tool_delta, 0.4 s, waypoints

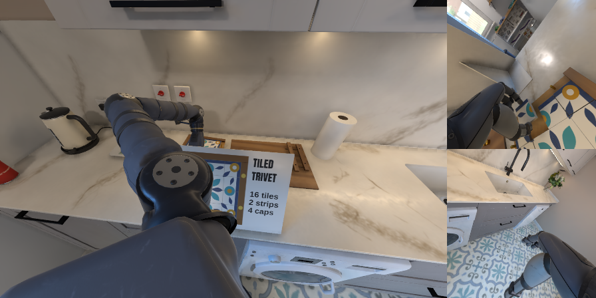R 521 321 -330, 0 100 0, 91 0 41, 96, tips 15 -12 123, 21 106 124, 4 106 125, -13 107 122, -28 104 102. L -123 543 511, 21 98 -4, 21 0 98, 28, tips 15 -17 124, 14 -75 125, 6 -45 63, -10 -43 56, -22 -42 51. Base. Head 66 43. Camera 599, 0 68 73, 100 0 0

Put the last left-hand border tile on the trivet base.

R500500500 L503500515500500501484t501485497i502514498m500501500r500500500l500500500
